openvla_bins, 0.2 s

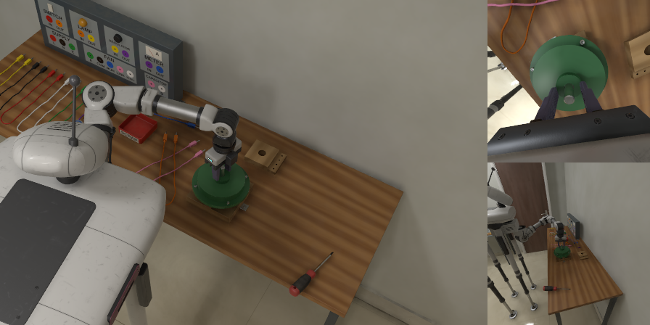R -68 28 1817, -8 62 78, 68 -54 50, 42. Base. Camera 1569, 8 -62 -78

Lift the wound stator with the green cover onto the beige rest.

128 129 128 128 128 128 5 128 128 128
